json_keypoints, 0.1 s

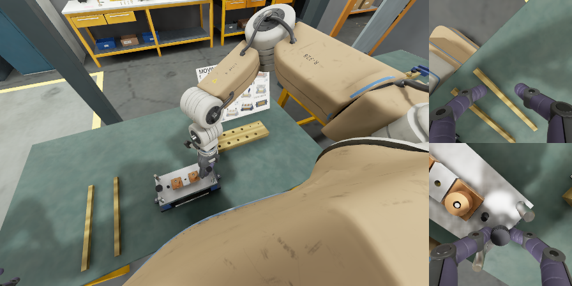R 291 -147 111, -1 0 -100, 47 -88 0, 18, tips 0 -17 145, 0 17 146. L 287 418 171, 0 0 -100, 76 65 -1, 36, tips 0 27 146, 0 -26 147. Base. Head -32 55. Camera 77 -36 633, 48 -31 -82, -53 -85 0
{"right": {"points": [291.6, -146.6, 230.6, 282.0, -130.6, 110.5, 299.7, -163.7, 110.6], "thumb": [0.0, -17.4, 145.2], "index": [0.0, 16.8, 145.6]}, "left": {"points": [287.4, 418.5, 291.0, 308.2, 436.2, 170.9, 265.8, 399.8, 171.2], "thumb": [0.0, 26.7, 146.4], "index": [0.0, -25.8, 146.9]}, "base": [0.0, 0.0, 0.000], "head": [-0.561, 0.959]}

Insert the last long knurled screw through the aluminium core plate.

{"right": {"points": [292.3, -147.0, 229.2, 286.4, -137.3, 109.2, 297.3, -157.6, 109.3], "thumb": [0.0, 2.2, 136.4], "index": [0.0, -11.6, 131.3]}, "left": {"points": [287.1, 418.4, 291.1, 308.2, 436.5, 170.9, 265.2, 399.6, 171.2], "thumb": [0.0, 26.2, 146.1], "index": [0.0, -25.9, 146.5]}}
